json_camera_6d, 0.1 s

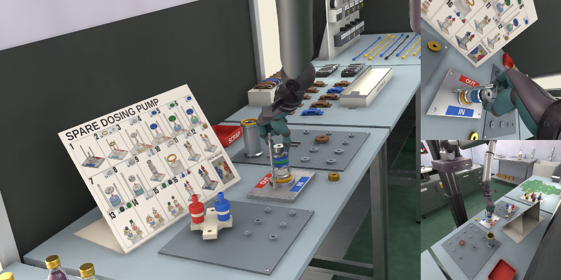R 174 14 1296, 35 79 50, -70 -14 70, 14, tips 17 26 124, 16 67 125, 6 43 64, -10 41 57, -22 40 52. Base. Camera 1369, -13 -94 -32
{"arm": {"position": [0.174, 0.014, 1.296], "rotation": [-0.629, 0.594, -0.501, -0.695, -0.141, 0.705], "gripper": 0.014, "thumb": [0.017, 0.026, 0.124], "index": [0.016, 0.067, 0.125], "middle": [0.006, 0.043, 0.064], "ring": [-0.010, 0.041, 0.057], "little": [-0.022, 0.040, 0.052]}, "base": [0.000, 0.000, 0.000]}

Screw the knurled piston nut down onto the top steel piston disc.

{"arm": {"position": [0.173, 0.014, 1.295], "rotation": [-0.296, 0.561, -0.773, -0.932, 0.010, 0.363], "gripper": 0.015, "thumb": [0.017, 0.025, 0.124], "index": [0.017, 0.066, 0.125], "middle": [0.006, 0.044, 0.064], "ring": [-0.010, 0.041, 0.056], "little": [-0.021, 0.041, 0.052]}, "base": [0.000, 0.000, 0.000]}
